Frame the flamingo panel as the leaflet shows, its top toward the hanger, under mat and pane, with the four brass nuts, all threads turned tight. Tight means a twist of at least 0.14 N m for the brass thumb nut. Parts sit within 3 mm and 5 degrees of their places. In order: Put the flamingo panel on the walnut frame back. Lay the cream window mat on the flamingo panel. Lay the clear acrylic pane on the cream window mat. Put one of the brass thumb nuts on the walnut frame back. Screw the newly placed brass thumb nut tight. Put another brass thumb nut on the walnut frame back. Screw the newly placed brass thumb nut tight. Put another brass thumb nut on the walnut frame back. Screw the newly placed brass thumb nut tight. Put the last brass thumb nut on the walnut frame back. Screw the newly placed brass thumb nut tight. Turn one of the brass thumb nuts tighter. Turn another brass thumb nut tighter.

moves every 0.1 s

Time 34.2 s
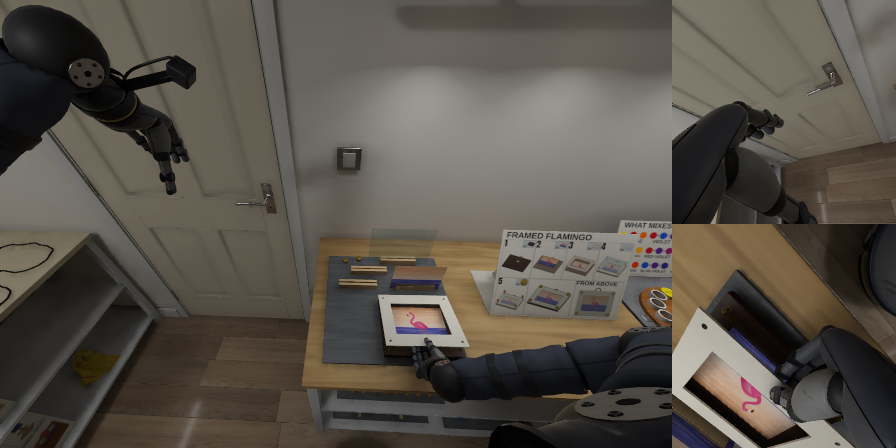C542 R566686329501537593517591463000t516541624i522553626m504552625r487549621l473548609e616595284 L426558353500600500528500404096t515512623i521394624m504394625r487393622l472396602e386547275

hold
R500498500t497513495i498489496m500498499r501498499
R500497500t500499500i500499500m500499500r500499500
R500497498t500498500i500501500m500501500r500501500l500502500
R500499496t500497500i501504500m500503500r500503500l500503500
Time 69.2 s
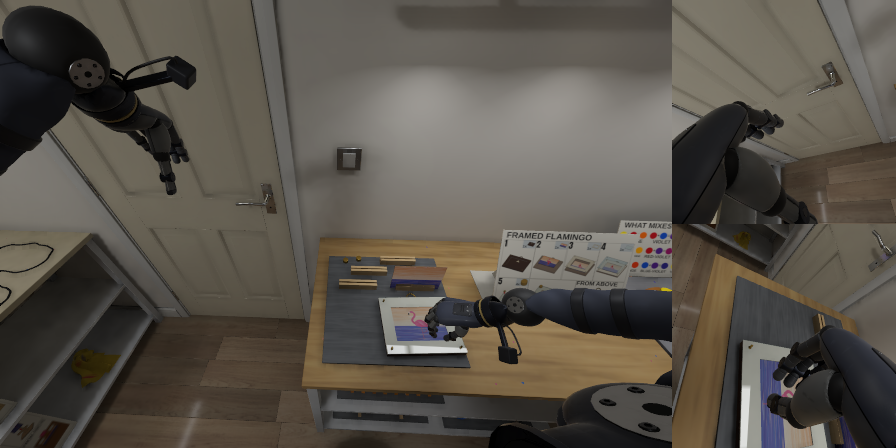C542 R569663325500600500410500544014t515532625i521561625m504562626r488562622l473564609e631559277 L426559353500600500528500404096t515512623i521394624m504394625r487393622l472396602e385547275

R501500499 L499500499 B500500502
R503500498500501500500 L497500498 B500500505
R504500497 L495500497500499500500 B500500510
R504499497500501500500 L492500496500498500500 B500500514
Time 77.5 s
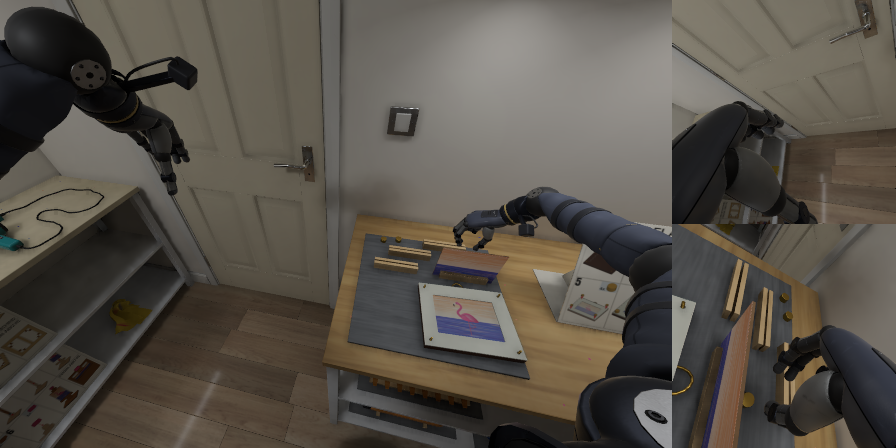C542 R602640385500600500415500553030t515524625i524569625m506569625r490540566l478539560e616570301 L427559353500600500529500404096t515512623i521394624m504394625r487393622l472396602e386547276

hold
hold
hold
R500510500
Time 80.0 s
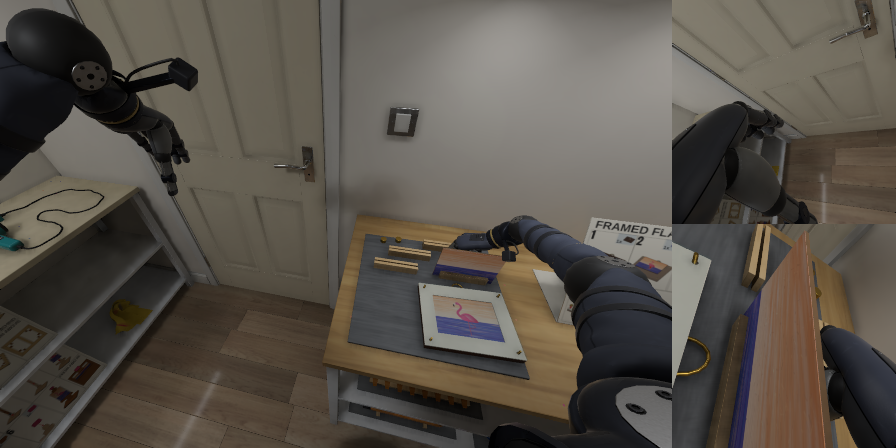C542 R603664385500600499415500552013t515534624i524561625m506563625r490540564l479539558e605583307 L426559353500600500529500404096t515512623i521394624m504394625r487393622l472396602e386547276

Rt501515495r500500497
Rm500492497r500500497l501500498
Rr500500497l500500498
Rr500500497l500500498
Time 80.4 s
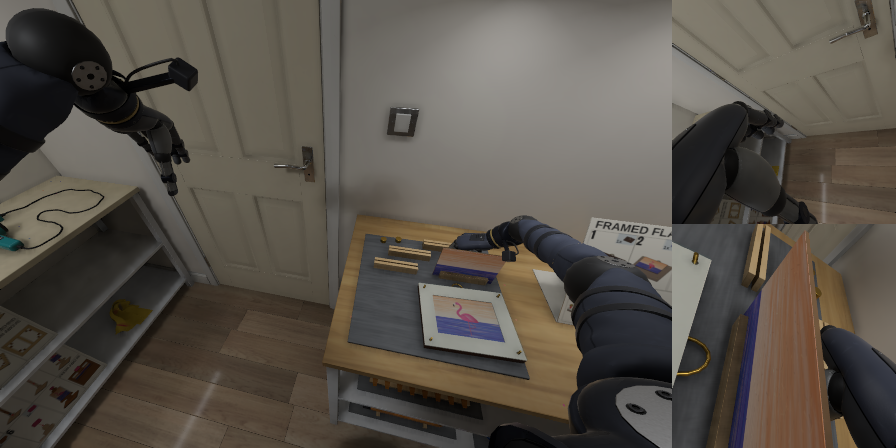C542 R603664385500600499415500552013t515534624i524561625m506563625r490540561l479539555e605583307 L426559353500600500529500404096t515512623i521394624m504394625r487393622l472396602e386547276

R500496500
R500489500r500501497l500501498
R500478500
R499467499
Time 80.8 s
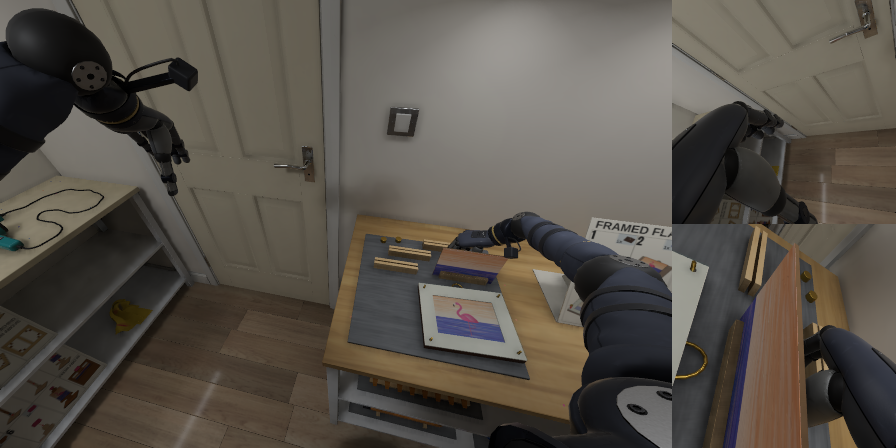C542 R602659385500600499415500552013t515534624i524561625m506563625r490541558l479540553e608580305 L426559353500600500529500404096t515512623i521394624m504394625r487393622l472396602e386547276

R500457499t502515495r499501499l500501498e521473488
R500449499e520471488
R501446495500498500500e519473486 L499500500
R501446488500493500500r500501499l500501500e517476485
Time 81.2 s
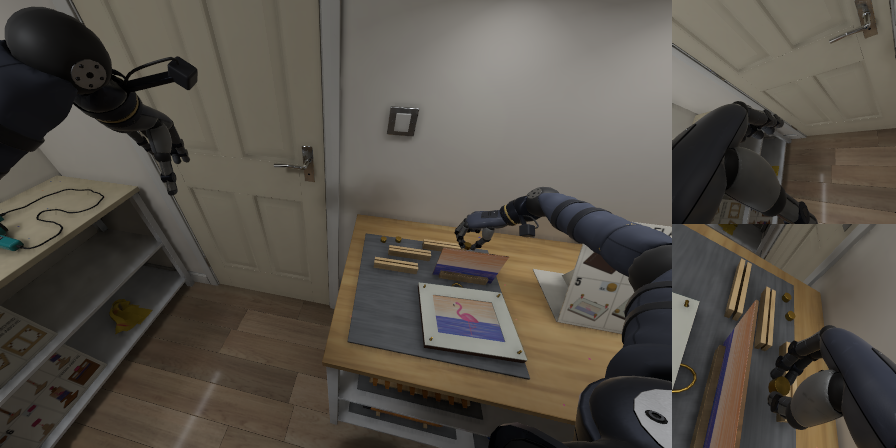C542 R603638384500600500414500551013t516534624i524561625m506563625r490542557l478541551e617568300 L426559353500600500529500404096t515512623i521394624m504394625r487393622l472396602e386547276

R503458475500486500500
R506478460500478501500
R508496449500472501500
R508508446499469500500
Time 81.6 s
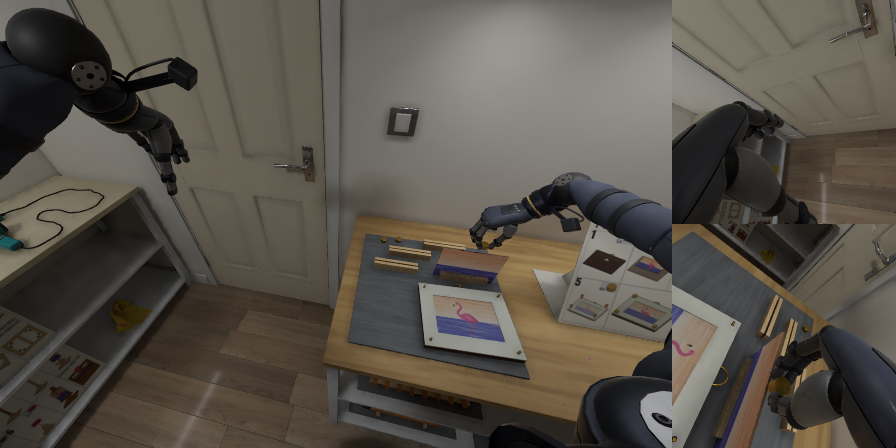C542 R605627369500600501403500524013t516534624i524561625m506563625r490542556l478542551e625562290 L426559353500600500529500404096t515512623i521394624m504394625r487393622l472396602e386547276

R508515446499469500500
R507519446499469501500
R507520446499470501500
R507521447499470501500
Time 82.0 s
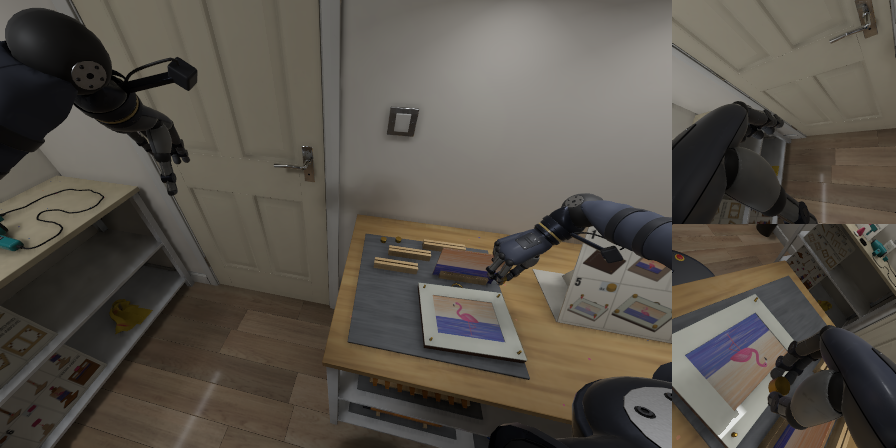C542 R608634345501600500402501479013t516534624i524561625m506563625r490542556l478542551e629559281 L426559353500600500529500404096t515512623i521394624m504394625r487393622l472396602e386547276

R508521447499470500500
R508522447499470500500
R507521450499472500500
R506519456499476501500
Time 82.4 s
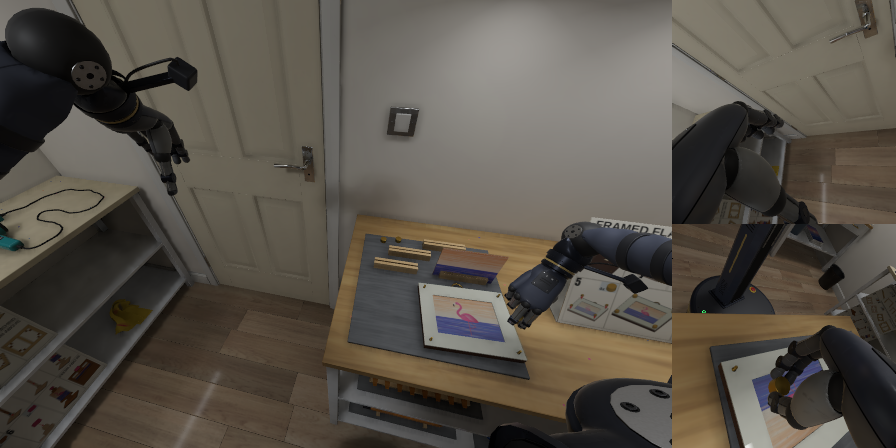C542 R611643323501600500421501439013t516534624i524561625m506563625r490542556l478542551e631555275 L426559353500600500529500404096t515512623i521394624m504394625r487393622l472396602e386547276

R504517467499482501500
R503514480500489500500
R501509491500494500500
R500504497
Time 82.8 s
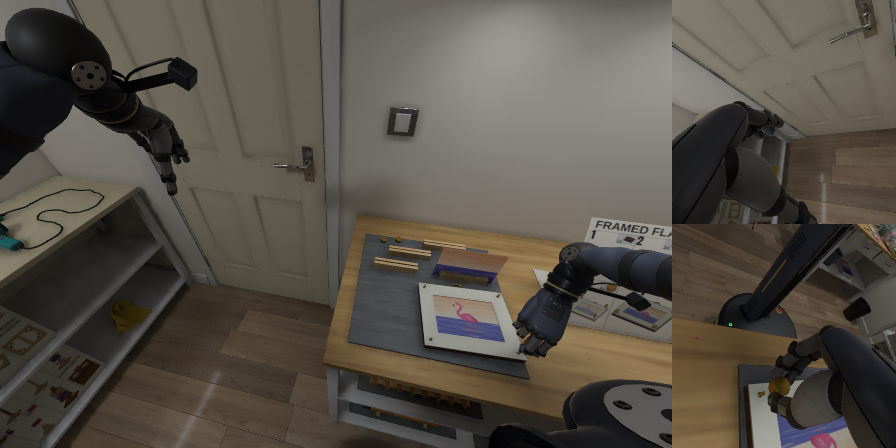C542 R613649313500600500434500425013t516534624i524561625m506563625r490542556l478542551e632553273 L426559353500600500529500404096t515512623i521394624m504394625r487393622l472396602e386547276

hold
hold
hold
R501507500
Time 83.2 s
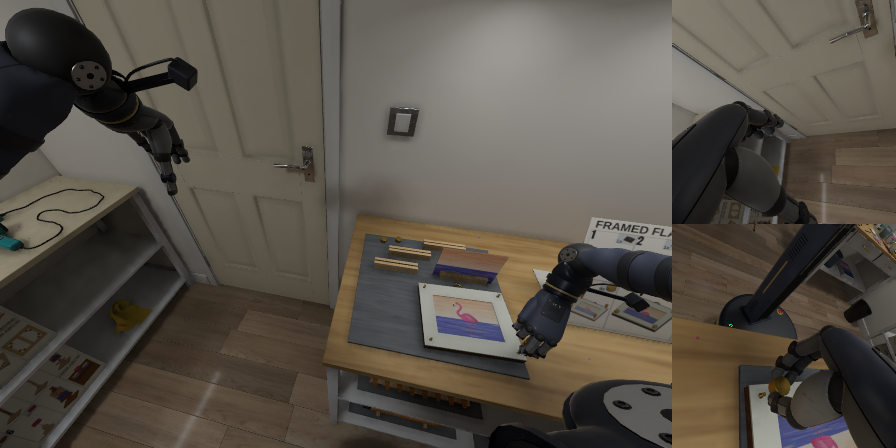C542 R613649313500600500434500425013t516534624i524561625m506563625r490542556l478542551e632554273 L426559353500600500529500404096t515512623i521394624m504394625r487393622l472396602e386547276

R501513501
R501515501
R501513501
R501509500
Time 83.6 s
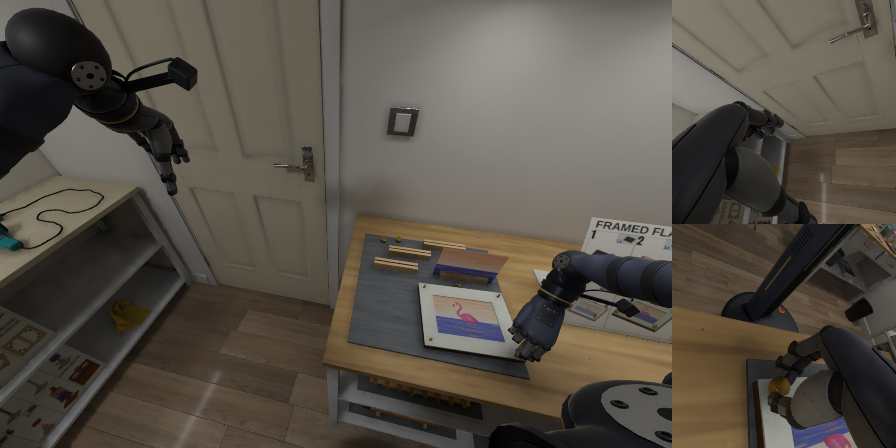C542 R613656313500600500434500425013t516534624i524561625m506563625r490542556l478542551e631557276 L426559353500600500529500404096t515512623i521394624m504394625r487393622l472396602e386547276

R500506500
R500505500
R500504499
R500502499
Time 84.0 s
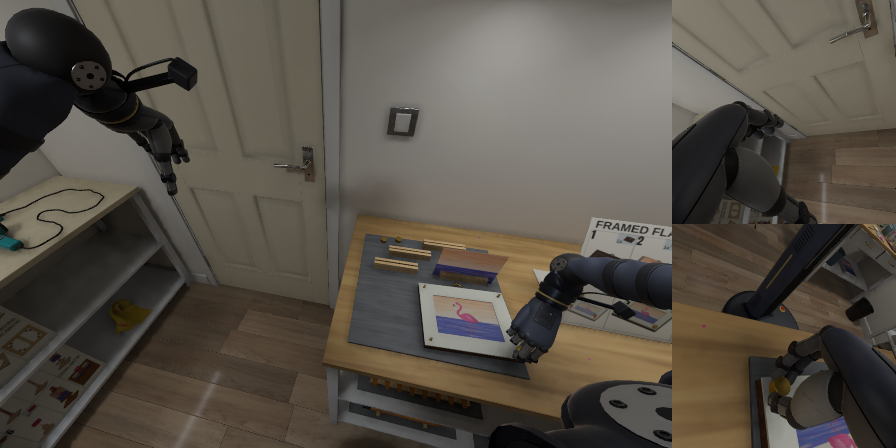C542 R613658313500600500434500425013t516534624i524560625m506562625r490542556l478542551e631558277 L426559353500600500529500404096t515512623i521394624m504394625r487393622l472396602e386547276

hold
hold
Rt501510498i498495499m500494498r500501499
Rt501511497
R500501500t501513496i499494498m500493497
hold
Ri499494498
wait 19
R500501500500506500500e501498498
R500500500500513500500e502496496
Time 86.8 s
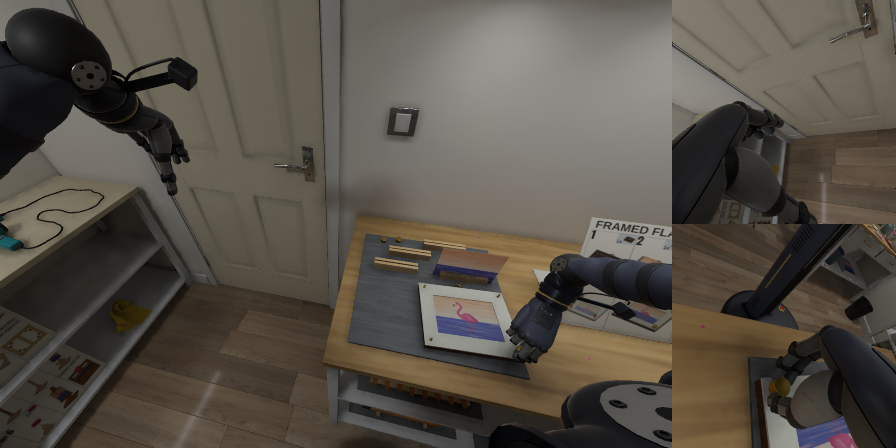C542 R613658313500600500432500427013t515533624i524560625m506562624r490543556l478542551e631558277 L426559353500600500529500404096t515512623i521394624m504394625r487393622l472396602e386547276

R500501500500523500500
R500500500500534500500
R500500501501544500500
R500500501501550500500
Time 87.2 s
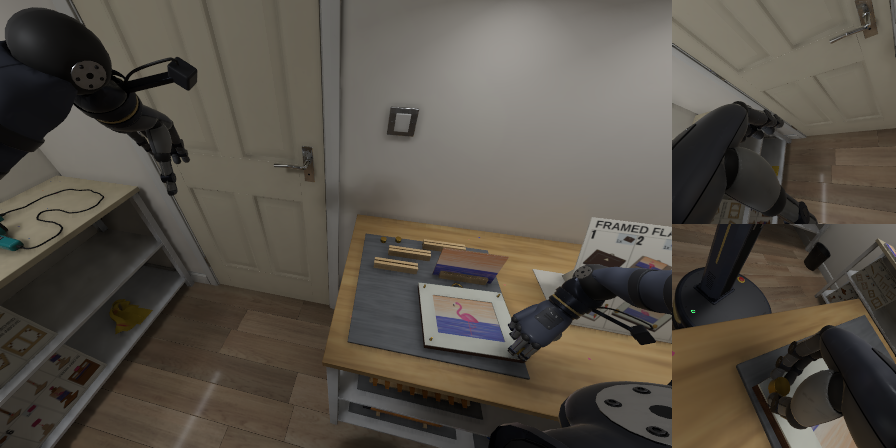C542 R613658313500600500406500467013t515533624i524560625m507562624r490543556l478542551e632553272 L426559353500600500529500404096t515512623i521394624m504394625r487393622l472396602e386547276

R500500501500552500500
R500500501500553500500e503480477
R500500500500553500500
R501500501501553500500
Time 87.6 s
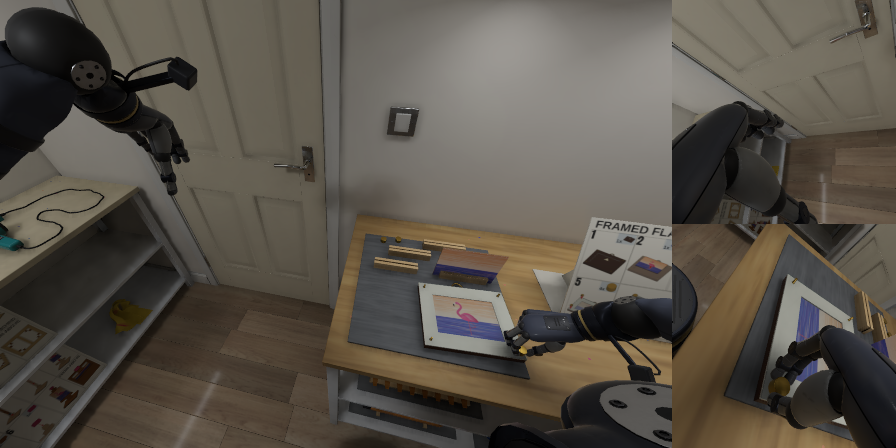C542 R613657313500600499409501541013t515533624i524560625m507562624r490543556l478542551e634545262 L426559353500600500529500404096t515512623i521394624m504394625r487393622l472396602e386547276

R500500500501556500500e503503450
R499500499500554500500e500503461 Le500500501
R500500499500553499500 L500500500
R500500500501553499500
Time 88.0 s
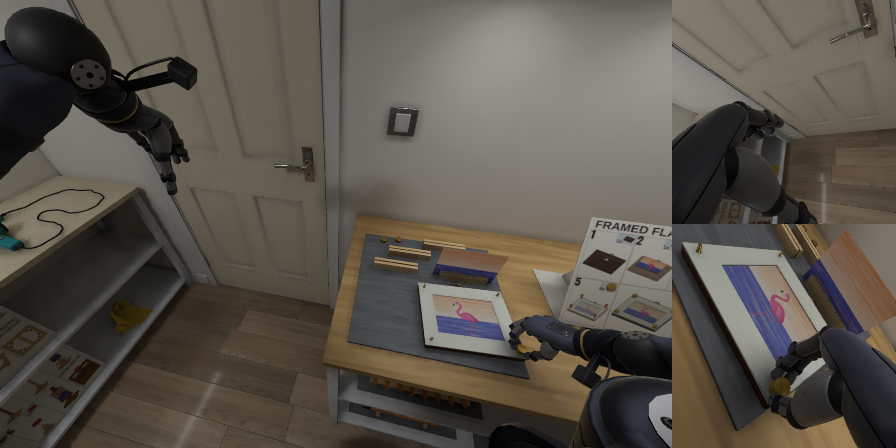C542 R613658314499600499469500595013t515534624i524560625m507563624r490543556l478542551e635546246 L426559354500600500529500404096t515512623i521394624m504394625r487393622l472396602e386547276

R500500500500552499500
R501500500500552499500t503513496
R500501500500553500500
R498502500500562500500 Le500499500
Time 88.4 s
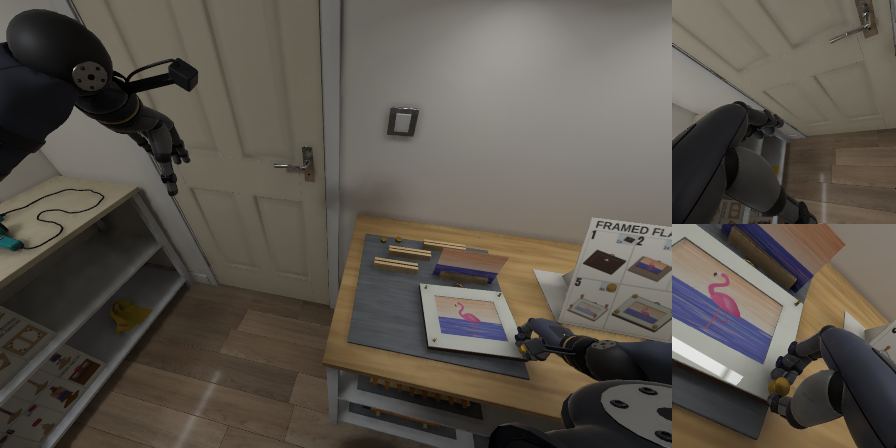C542 R615656313501600499526501597013t516533624i524561625m507563624r490543556l478542551e633538259 L426560353500600500529500404096t515512623i521394624m504394625r487393622l472396602e385548275

R491510499501577502500
R470517505503589504500
R439522517504598506500 Le499496499
R414533524504606507500
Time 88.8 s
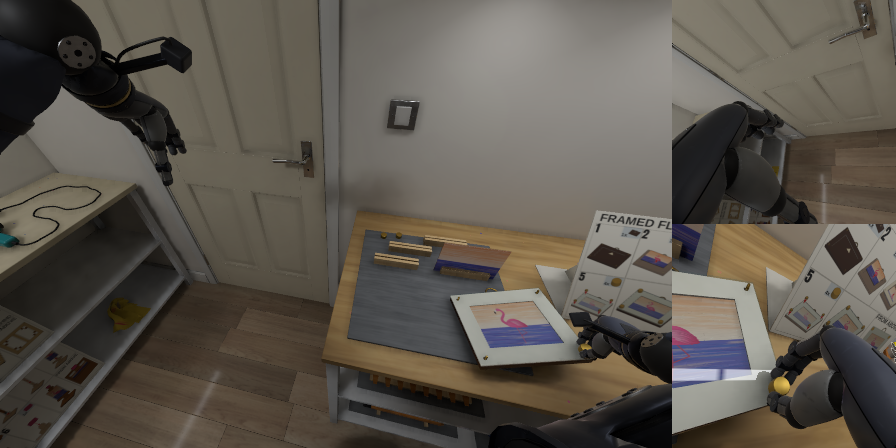C542 R638639308505600502566495575013t516534624i524561625m507562624r490543556l478542551e620515276 L426554354500600500529500404096t515512623i521394624m504394625r487393622l472396602e386544276

R399553523501615507500
R393577513496621504500t501513496m499494498
R400589500490608496500e381584631 L498502500e501508502
R415585487485588485500 L501501500
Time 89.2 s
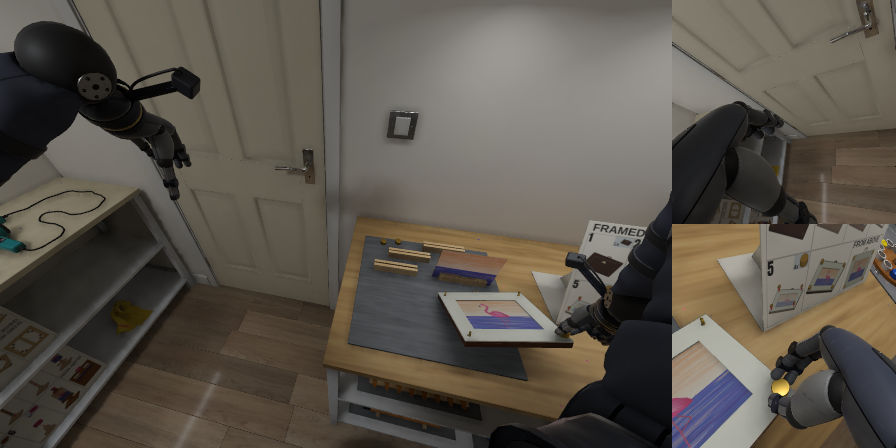C542 R629643319476597508595522520006t516538623i523557624m506562624r490543556l478542551e595516310 L426561353500600500529500404096t515512623i521394624m504394625r487393622l472396602e385549275

Rt501509497i499496499e434568562
R456541481m500499500e462544532
R481510493491512466500t498492503i501502502m501502503r500497511l501497508e489512507
Rt499495503i501500502m501501503e499499500
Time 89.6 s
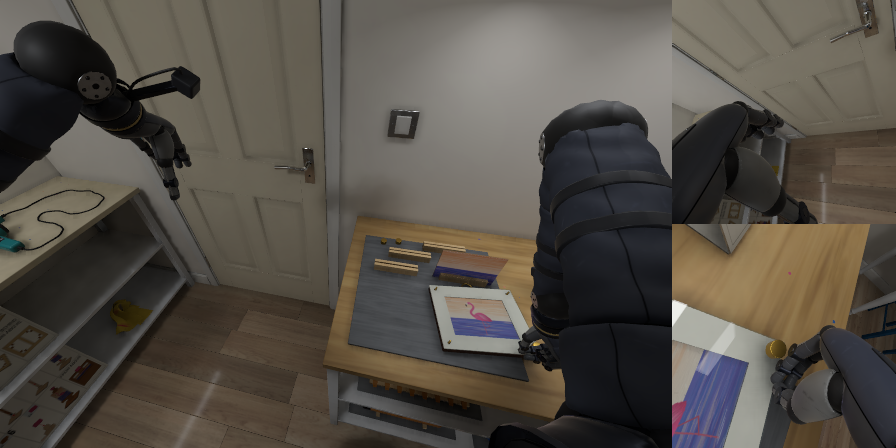C542 R615659313472596506590529466000t516543622i523556624m506557623r490542558l478541553e579533325 L427562353500600500529500404096t515512623i521394624m504394625r487393622l472396602e386549275

Ri501498501m501499502l501498507e499501500
R489501502t500501501i500495500m500496500r500500502e498501501
Rt500503501i500495500m500495500e497502501
Rt500504500m500495500e497502501
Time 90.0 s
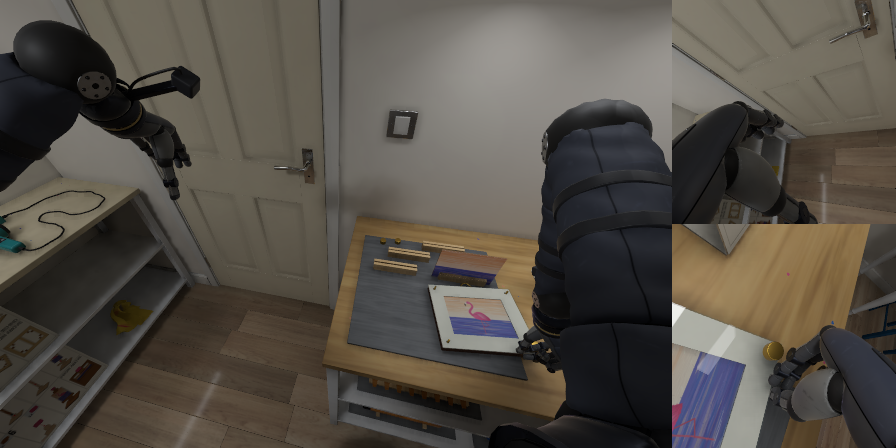C542 R615659313471596506590529467000t515540624i524552626m506554625r490540566l479539560e578532325 L426561353500600500529500404096t515512623i521394624m504394625r487393622l472396602e385549276

Rt500502499i500498499m500499499e497502501
Rt501508497i499495498m499496498r500500498l500500499e497502501 L500499499
Rt501512496i498494498m499495498r500500497l500500497e497502501
Rt500504499i499497499m500498500r500500497l501500497e497502501
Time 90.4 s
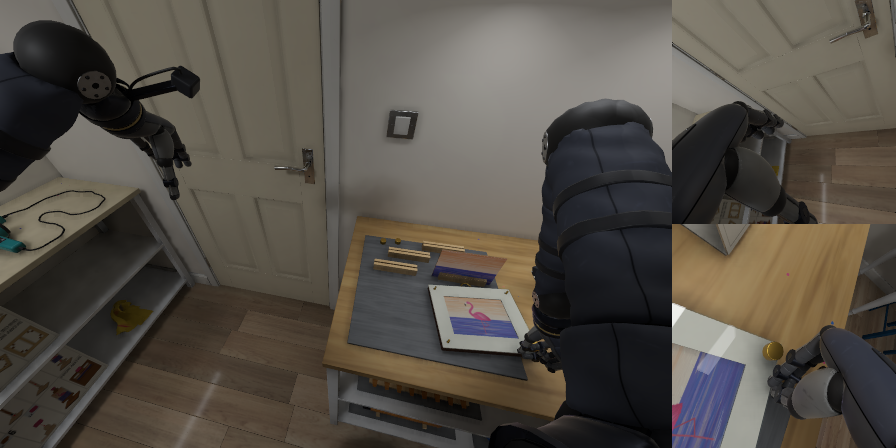C542 R615659313471596506590529467000t515543624i524551625m506551625r490540564l479539559e579532326 L426561354500600500529500404096t515512623i521394624m504394625r487393622l472396602e385550276

Rr500500497l501500497e497502501
Rr500500497l500501498e496502502
R500500500500500500500r500501498
Rl500501499
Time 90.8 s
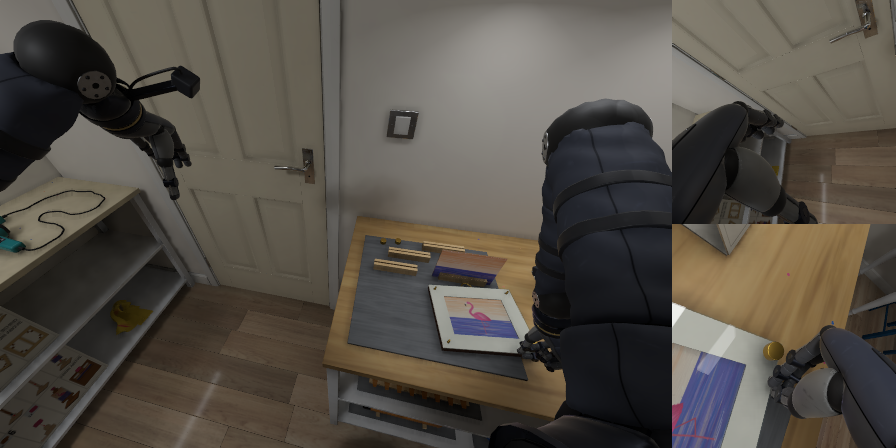C542 R615659313471596506590529467000t515542624i524550625m506552625r490540561l479540555e579532325 L426561353500600500529500404096t515512623i521394624m504394625r487393622l472396602e386549276

R500500500
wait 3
Rt501501500i500501500m500502500l500500501
Rt500492500i501510501m500509500r500500502l500500502
Rt500484501i501514501m500515501l500499504
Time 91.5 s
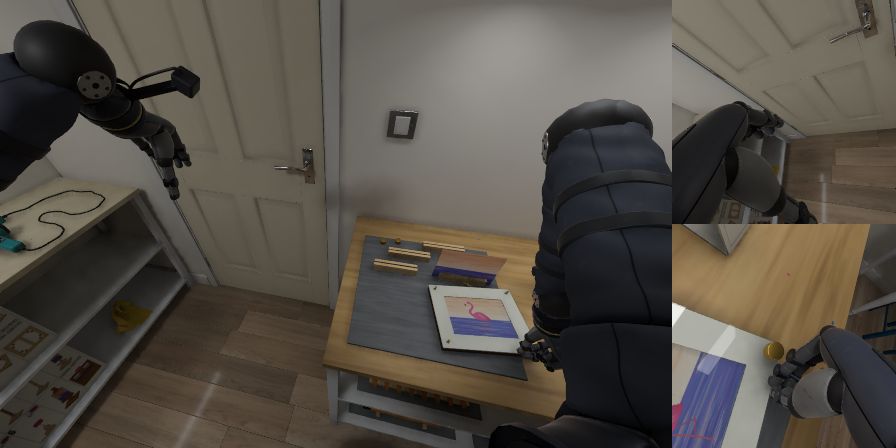C542 R615659313471596506590529467000t515541624i524553626m506555625r490541561l479540556e579532325 L426561353500600500529500404096t515512623i521394624m504394625r487393622l472396602e385549276

Rt500483500i499510499m500515500r500500502l500499504
Ri500511500m500509500r500500502
Ri500511500r500500502
Ri500511500r500500502
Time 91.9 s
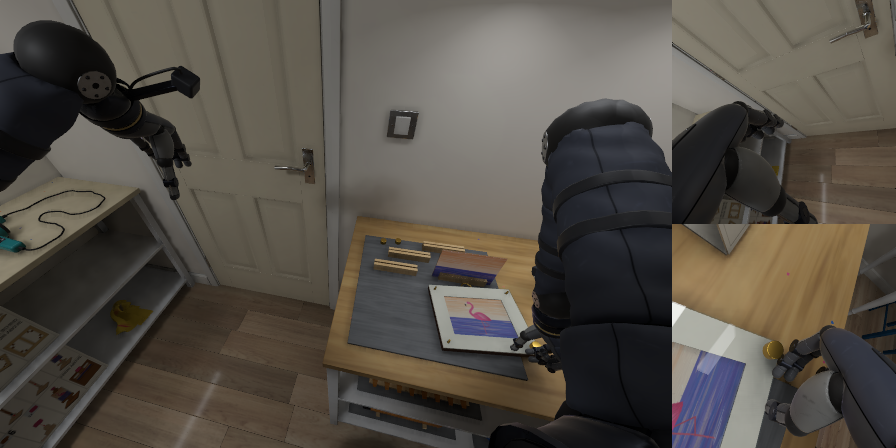C542 R615659313471596506590529467027t515525624i523565625m506569625r490541564l478539560e579532325 L426561353500600500529500404096t515512623i521394624m504394625r487393622l472396602e386550276

Ri500510500
hold
Ri501507501
hold
Ri501506502
Ri501506502
hold
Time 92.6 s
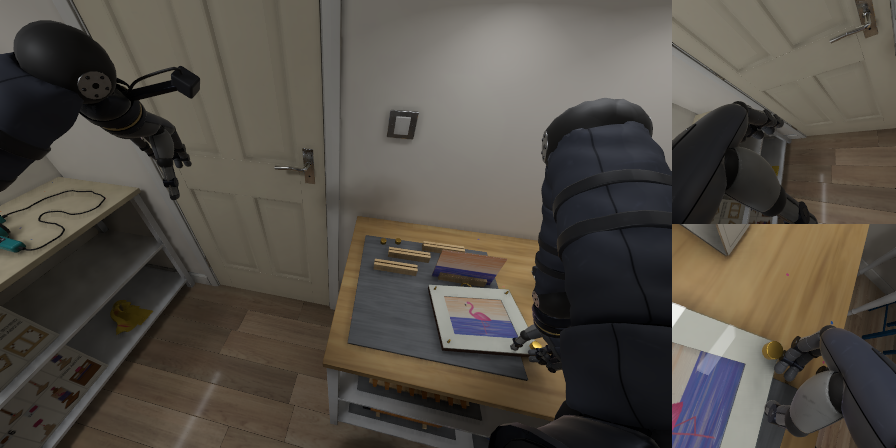C542 R615659313472596506590529467030t515524624i523569625m506569625r490541565l478539560e579532326 L426561354500600500529500404096t515512623i521394624m504394625r487393622l472396602e386550276

Ri502506502
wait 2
R501500501i501506501 L501497501
R501494501e501493500 L501491501e500491500
R500486501e501485500 L501484500e500483500
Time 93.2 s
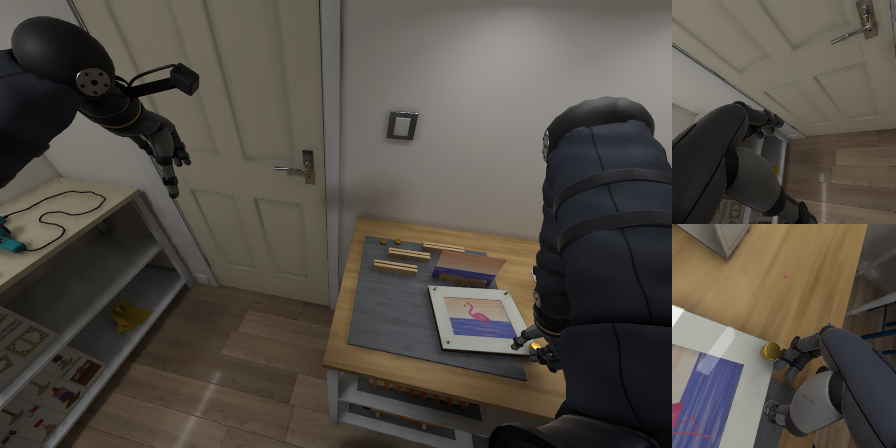C542 R615659313471596506590529467033t515524624i524574626m506569625r490541565l478539560e578533325 L426561353500600500529500404096t515512623i521394624m504394625r487393622l472396602e386550276

R500478500i501500500e501477499 L500477499e500478500
R500472499i500496499e502472497 L500473499e501476501
R500473499i499495499e501473498 L500474499e501476501
R500477500e500477500 L500477500e500477500
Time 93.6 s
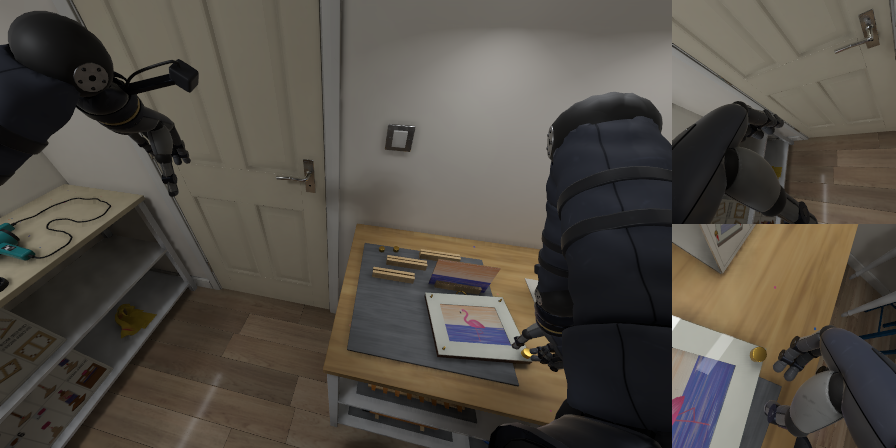C542 R615657313471596506590529467031t515524624i524571625m506569625r490541565l478539560e579532325 L427559354500600500529500404096t515512623i521394624m504394625r487393622l472396602e386550276

R500479500e500479500 L500478500e500478500
R500478500e500478500 L500477500e500478500
R499478500e500478500 L500478500e500478500
R499478500e500479500 L499479499e499478499
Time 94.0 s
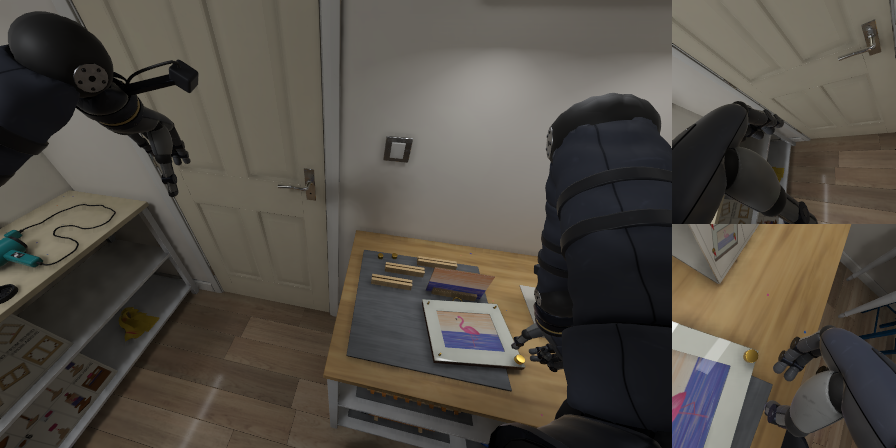C542 R615658313471595506590529467030t515524624i524570625m506569625r490541565l478539560e579532325 L426560354500600500529500404096t515512623i521394624m504394625r487393622l472396602e386550276

R500482500e499483502 L499482499e499480499
R500489500e499489502 L500489500e499485499
R500496500
hold
